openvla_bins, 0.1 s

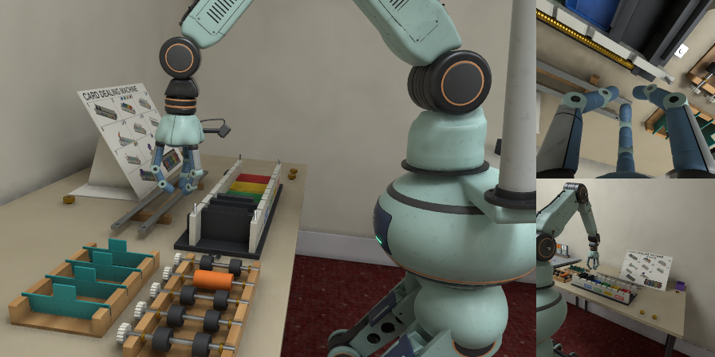R -180 16 824, -8 95 29, -14 27 -95, 22, tips 0 -19 146, 17 10 146, -16 9 146. Base. Camera 368, 7 -96 -28

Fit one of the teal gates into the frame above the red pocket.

120 135 113 128 128 128 40 128 128 128 128 128 128 128 128 128 128 128 128
